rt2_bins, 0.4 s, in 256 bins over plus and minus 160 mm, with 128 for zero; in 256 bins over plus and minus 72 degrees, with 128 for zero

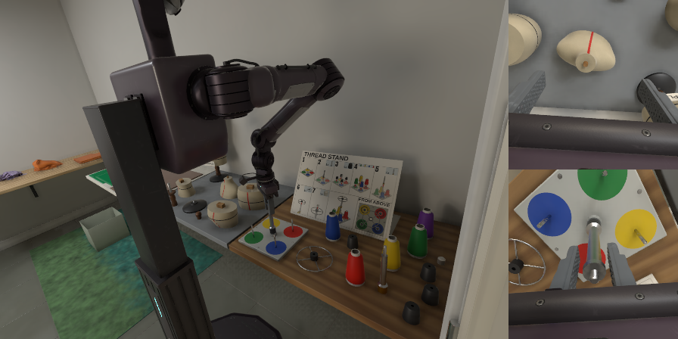R 309 -66 136, 0 0 -100, 49 87 0, 32. L 446 422 292, 0 0 -100, 0 100 0, 110. Base. Camera -304 -656 645, 64 67 -37, 68 -72 -14

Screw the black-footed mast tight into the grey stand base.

0 128 128 127 128 128 135 255 128 128 128 128 128 128 0 128 128 128
